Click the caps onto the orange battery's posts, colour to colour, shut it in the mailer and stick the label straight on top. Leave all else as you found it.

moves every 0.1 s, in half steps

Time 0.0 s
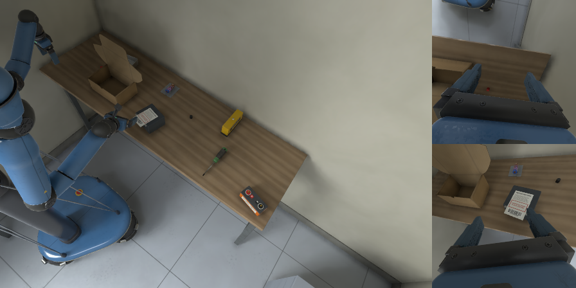C558 R418767441516561578597505476094e372734324 L305763525500600500420500560094e300730449

R500500500500500500460 L500500500500500500460
R518504498500502500460 L507502496501490496460
R547512495497508500460 L521506490504476490460
R576520493496512502500 L534508485502460483460
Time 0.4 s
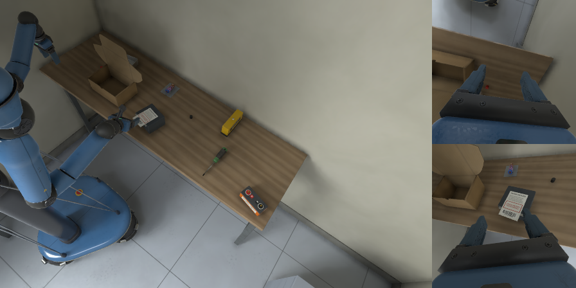C558 R425769440519562576596505472071e371734326 L308764523505600502413503550068e300731447

R599528492494516500461 L545510479499446477464
R612530490494518500500 L548514476495440476500
R613530489494518500500 L549514475491438475500
R613530489494518500500 L550512476488438472500
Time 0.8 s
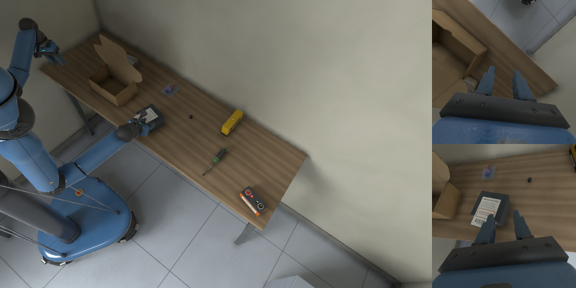C558 R449776438528564571592505460039e375737338 L319767518522597504403522506040e300733441

R611532488494518500500 L549512475484438473500
R611530488494518500500 L549512475478438474500
R613530489494518500500 L550512473474440472500
R613530489493520499500 L547512473470440474500
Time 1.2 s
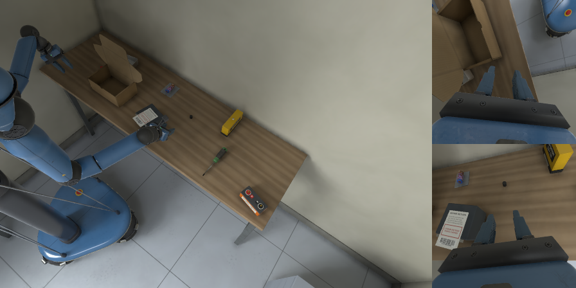C558 R474783436536567565585504448039e386737349 L330770513540592502418537457040e300735435

R612530490493520499500 L547512473465440475500
R610530489494518500500 L549512472460440475500
R611530488494518500500 L547512473457442476500
R597526491494516500500 L547510473453442477500
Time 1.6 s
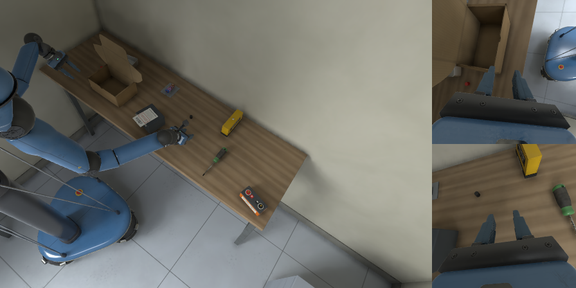C558 R498789434544570556578501437039e402735359 L340772507556582497453529417040e300736430

R576520493496514499500 L549510472449444479500
R547512495497510500500 L542508476451452481500
R517504497 L531506482459464485500
L518502487474478492500
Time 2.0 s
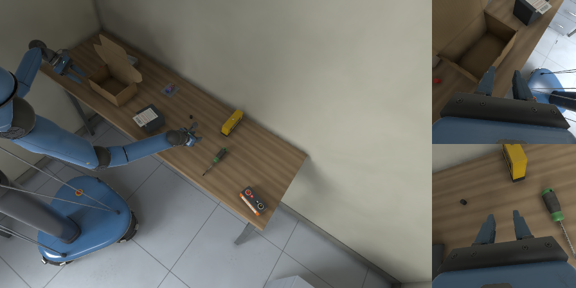C558 R507792433547571553574501433039e411732363 L349774502568573491485502401040e300736428

L506500494490490496500
hold
hold
hold
B502502500
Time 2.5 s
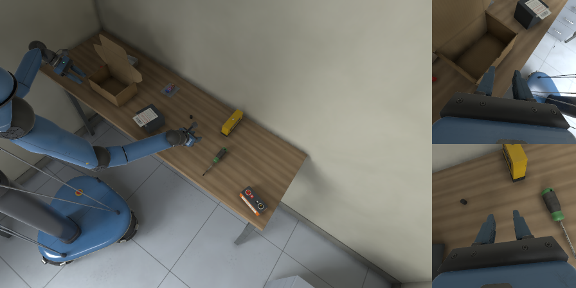C558 R506792433547571552574500433039e411732363 L349774502569572491488500401040e300736428

B507507501
B515515502
R500500506 B522522503
B527528504
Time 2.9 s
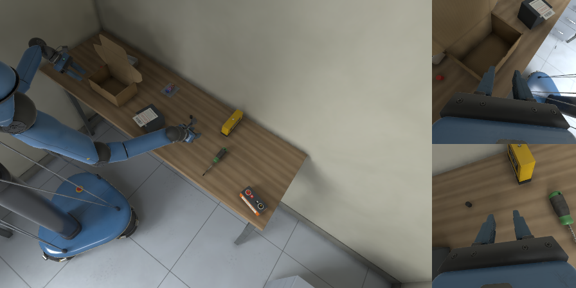C558 R505791441547570553574501433039e410732372 L348773509569572492489500401040e298736436

B530531505
B532532504
B531532504
B529530504
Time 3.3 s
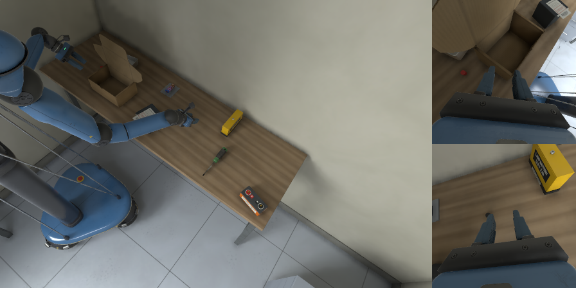C558 R501792464546571553575500434039e407732392 L342775531569572493490500401040e294736455

B525526504
B520520503
B514514502
B507507501
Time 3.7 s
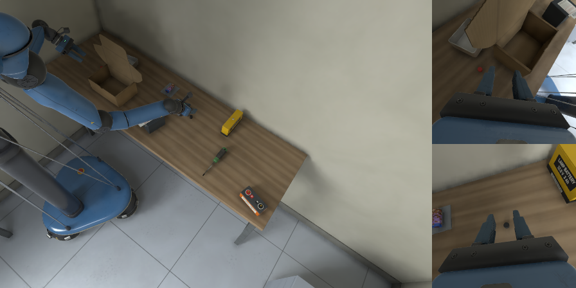C558 R498792479546571553576500435039e405732406 L339775544569572493491499400040e291736468

hold
hold
B500500500
hold
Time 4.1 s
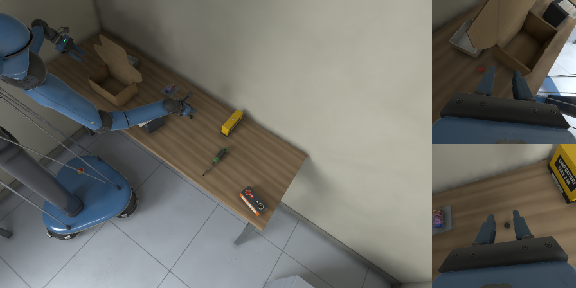C558 R498792478546571554576501435039e405732407 L339774543569572494491500400040e291736468

hold
hold
hold
R500506497 L509522503
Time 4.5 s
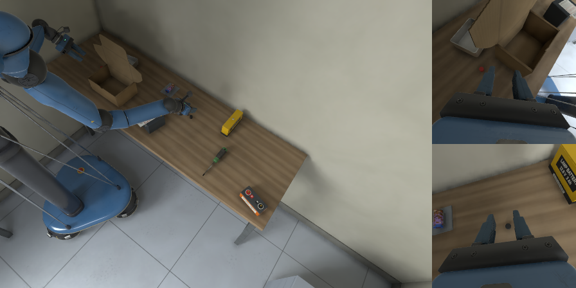C558 R498792480546571554576500435039e405732407 L338775544569572493491500400040e291736468

R498516493 L519546509
R500530494 L533558535
R499540499 L545562563
R500528503 L547564572
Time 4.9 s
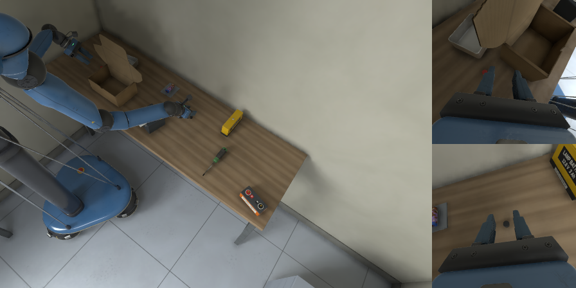C558 R498798478546571554576501435039e406731408 L345786551570572493491500400040e293734477

R500510503 L540562566
L524552542
L510540518
L502522504
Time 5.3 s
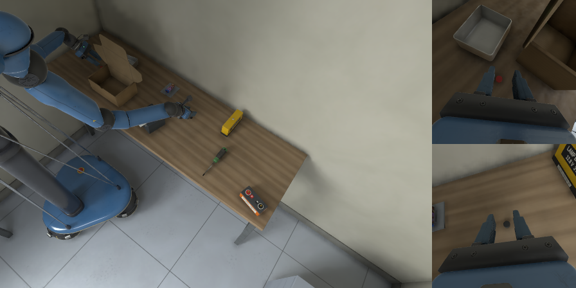C558 R498799479546571554576500435039e406731408 L351799562569572493490499400040e297728492

hold
hold
hold
hold
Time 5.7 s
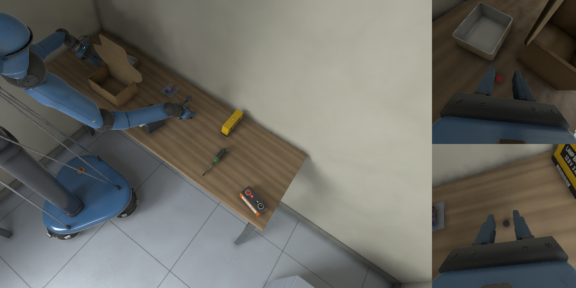C558 R498799479546571554576500435039e406731408 L351799562569572493491500400040e297728492

R500500500
R500500500
hold
hold
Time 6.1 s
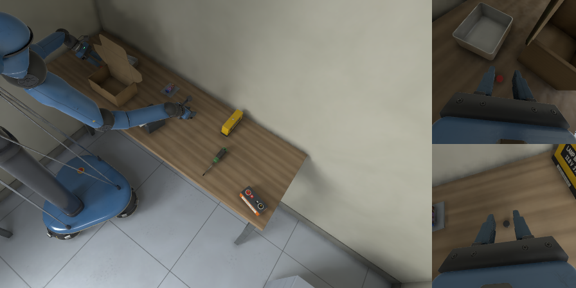C558 R498799479546571554576500435039e406731408 L351799562569572493491500400040e297728492

R502522504 L507520504498500490500
R504542507 L510542507498500482500
R503546506 L506544508498500487500
R501538501 L503538506
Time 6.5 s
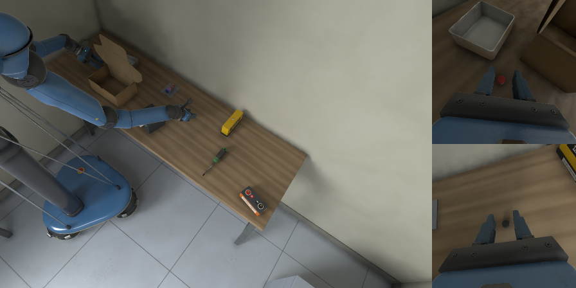C558 R498806480546571554576500435039e410729411 L353806563575565492491499400040e298723502

R500522500 L500522500
R500506497
hold
R500498497500500500461 L499500499500500500460
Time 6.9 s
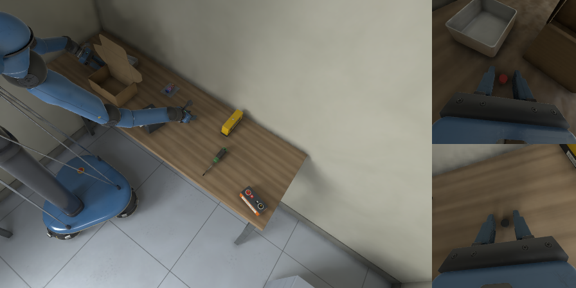C558 R498809480546571554576500435039e412728412 L353809563575565493491499400040e298720506

hold
hold
hold
hold
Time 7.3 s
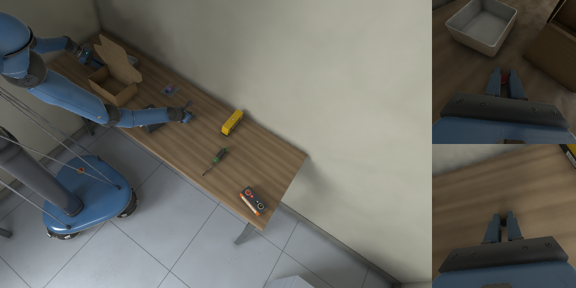C558 R499809480546571554576500435017e412728412 L353809563575565492491499400017e299719507

hold
hold
L500498500
hold
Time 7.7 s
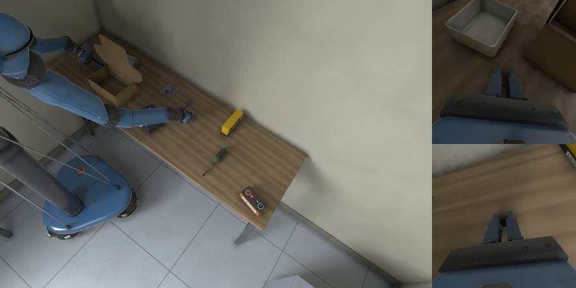C558 R498809480546571554576500435017e412728412 L353809563575565492491499400016e299719507

hold
hold
R500484497500502500500 L498482496500498500500
R501470493501504499500 L496466490500496500500
R503462491501504499500 L494458486
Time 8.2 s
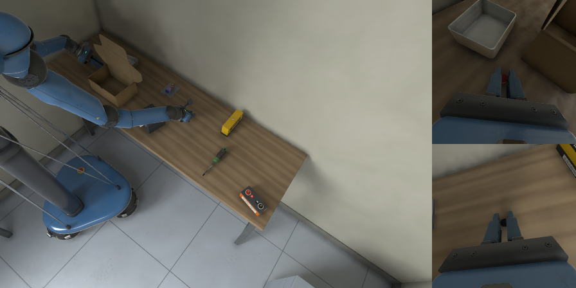C558 R499806479547571553575500434017e410729410 L352806562575566493492499400016e297725499

R504460482501504499500 L491452480501496499500
R509456467503506497500 L489444468500494500500
R513452457503508497500 L488438455500494500500
R516446446503508497500 L487430447500492500500
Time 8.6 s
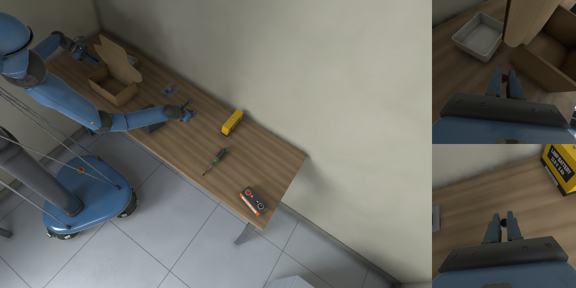C558 R501796473550569552572500431017e404732405 L350794556575566497496500400016e294733481

R518438429503510497500 L487422435500492500500
R522432416503512497500 L497420425499492499500
R525430413503512494500 L514430422499490499500
R523432415503512494500 L535444423500490500500
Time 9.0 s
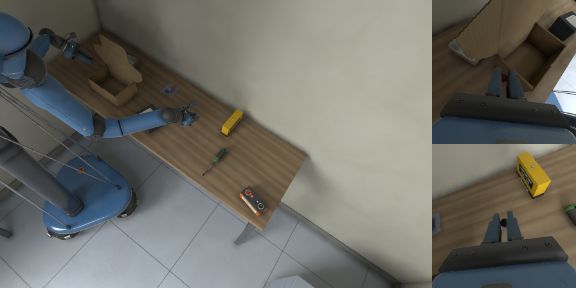C558 R505782456556566549566500425017e398735398 L350777540575566503504500400016e291737460

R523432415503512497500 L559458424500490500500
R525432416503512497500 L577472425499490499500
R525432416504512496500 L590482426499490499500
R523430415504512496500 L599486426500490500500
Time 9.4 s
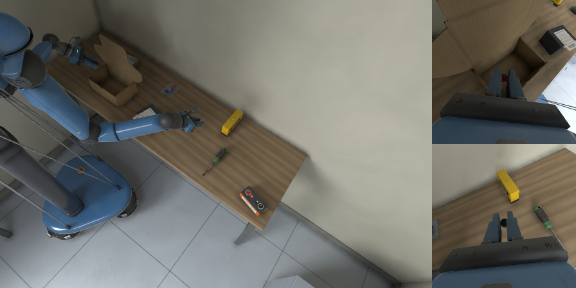C558 R510767437562563546559500419017e396736394 L366770524574567508512500401016e287737447

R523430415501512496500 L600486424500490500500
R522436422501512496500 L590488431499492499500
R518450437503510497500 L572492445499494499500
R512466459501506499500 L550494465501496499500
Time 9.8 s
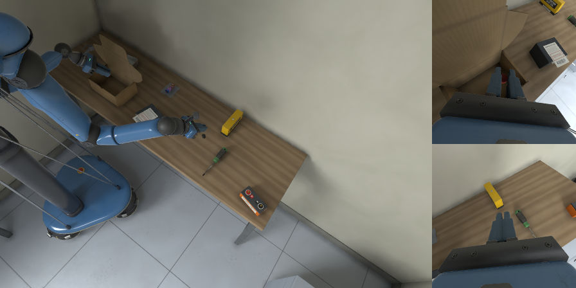C558 R515753420568561542552501415000e397735391 L385768509573567513518499402016e284737448

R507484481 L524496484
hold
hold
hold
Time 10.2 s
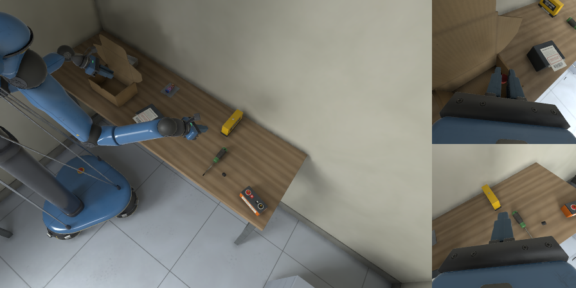C558 R516751417568561541551500414000e398735391 L388767507573567514519500402016e284737448

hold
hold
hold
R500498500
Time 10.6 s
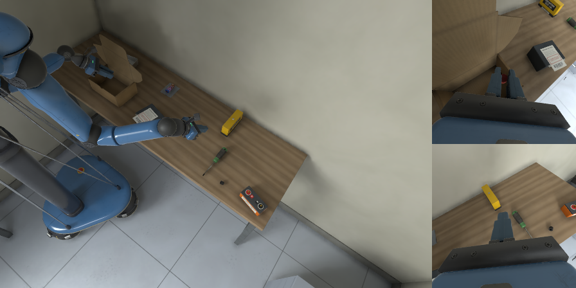C558 R516751417568561541551500414000e398735391 L388767507573567514519500402016e284737448

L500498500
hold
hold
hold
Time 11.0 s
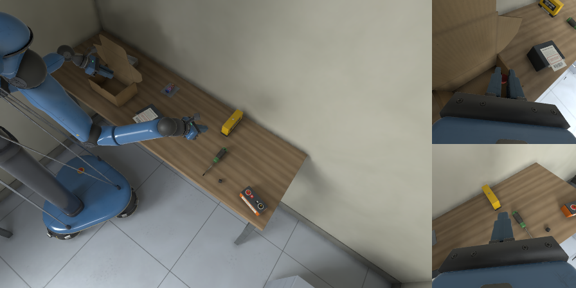C558 R516751417568561541551500414000e398735391 L388767507573567514519500402016e284737448

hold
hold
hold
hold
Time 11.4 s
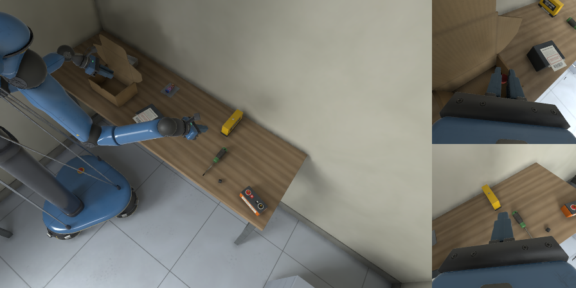C558 R516751417568561541551500414000e398735391 L388767507573567514519500402016e284737448

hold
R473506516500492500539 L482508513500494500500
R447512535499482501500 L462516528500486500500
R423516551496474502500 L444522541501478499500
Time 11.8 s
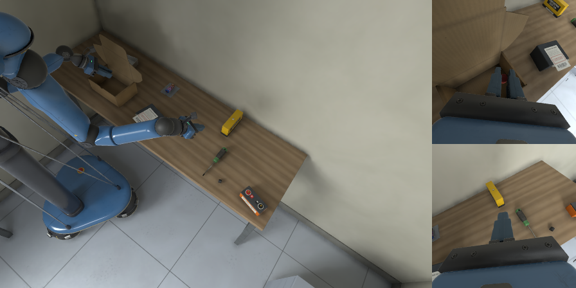C558 R511752421565561545557500418000e395736391 L384769510572567517523500403016e283737446

R407518563496468502500 L436526550501476499500
R398520566497466503500 L443524542500478500500
R401520566497464503500 L457518531500484500500
R401522566497464503500 L478510517500492500500
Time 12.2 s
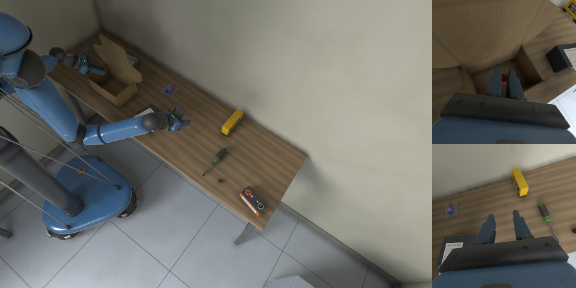C558 R489757435551564558575499434039e382737391 L372774519570566529538500408016e280736441

R401522566497464503500
R401522566497466503500
R400520565497466503500
R398520563497464503500
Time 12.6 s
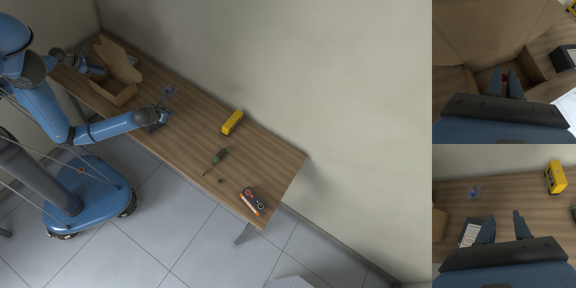C558 R467762449534566567590499456039e371737389 L372774520569566529539500408016e280736441

R400520562496464502500
R401522563497466503500
R402522562497466503500
R419518550497472503500
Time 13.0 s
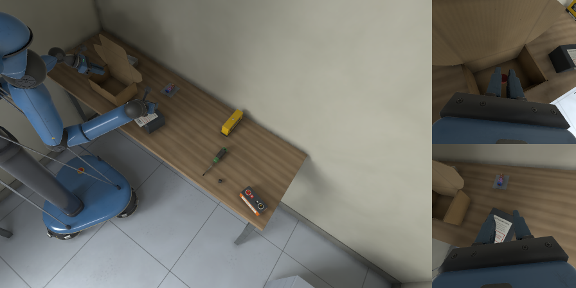C558 R445766463515569571598499481039e366737384 L372774520569566529539500408016e280736441

R440512537497478503500
R467506521
hold
hold
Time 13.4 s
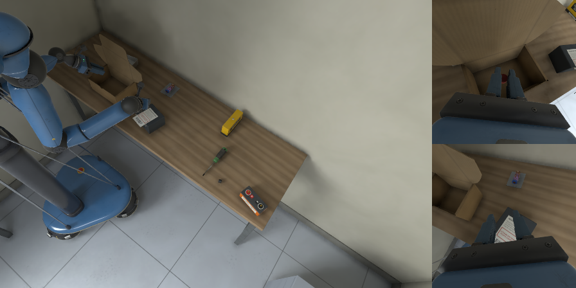C558 R436768468507570571600500490039e366736383 L372774520569566529539500408016e280736441

hold
hold
hold
B500498499
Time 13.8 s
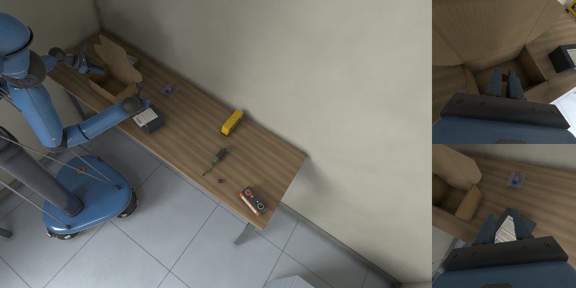C558 R437768468507570571600500490039e366736383 L372774520569566529539500408016e280736441

B501494498
B501489497
B502484496
B502480495
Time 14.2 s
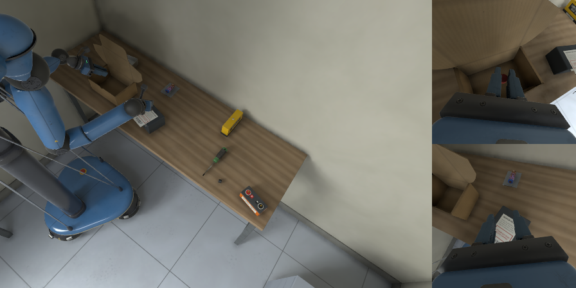C558 R442768464508570571599500489039e369736380 L377774517570566528538500408016e284736439

B503476494
B503472493
B504468492
B504464490
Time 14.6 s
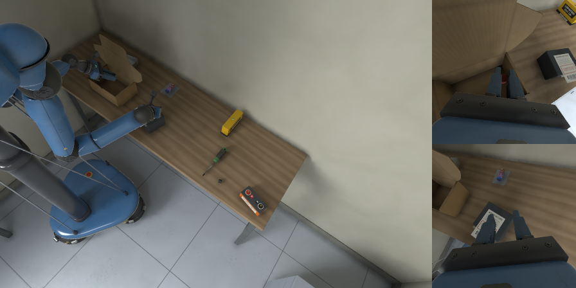C558 R455768455509570571599500487039e379736373 L391774509570566527536500407016e295736434

B504461489
B505457489
B505454488
B505451487
